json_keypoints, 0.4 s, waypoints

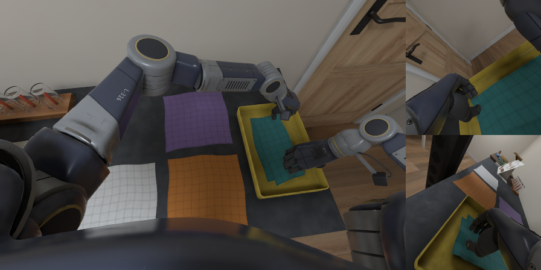R 285 -287 60, 0 0 -100, -27 96 0, 22, tips 15 28 124, 21 66 126, 4 66 125, -13 66 122, -27 68 109. L 478 -243 69, 0 0 -100, -30 95 0, 22, tips 15 -28 124, 21 -65 125, 4 -65 126, -13 -66 122, -28 -68 109. Base. Head 6 64. Camera 95 4 652, 43 5 -90, 10 -99 0
{"right": {"points": [285.4, -287.1, 179.5, 290.9, -307.9, 59.6, 279.6, -267.1, 59.5], "thumb": [15.2, 28.2, 124.0], "index": [20.9, 65.6, 125.6], "middle": [4.1, 65.5, 125.0], "ring": [-12.6, 66.0, 121.7], "little": [-27.3, 67.7, 109.2]}, "left": {"points": [478.3, -242.9, 189.2, 472.0, -222.5, 69.2, 484.6, -262.6, 69.1], "thumb": [14.8, -28.3, 124.1], "index": [20.9, -65.5, 125.4], "middle": [4.2, -65.2, 125.6], "ring": [-12.5, -65.7, 122.0], "little": [-27.8, -68.0, 109.5]}, "base": [0.0, 0.0, 0.000], "head": [0.101, 1.120]}

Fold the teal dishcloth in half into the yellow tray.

{"right": {"points": [278.4, -268.6, 160.2, 283.0, -289.8, 40.3, 273.1, -248.3, 40.2], "thumb": [15.1, 28.1, 124.0], "index": [21.0, 65.1, 125.2], "middle": [4.1, 65.4, 125.2], "ring": [-12.6, 66.0, 121.6], "little": [-27.7, 67.7, 109.2]}, "left": {"points": [478.3, -243.0, 189.2, 472.0, -222.5, 69.2, 484.6, -262.8, 69.1], "thumb": [14.6, -27.4, 124.7], "index": [20.8, -65.1, 125.7], "middle": [4.3, -65.4, 125.8], "ring": [-12.5, -65.4, 122.0], "little": [-27.0, -67.4, 109.4]}, "base": [0.0, -0.1, 0.000], "head": [0.101, 1.119]}
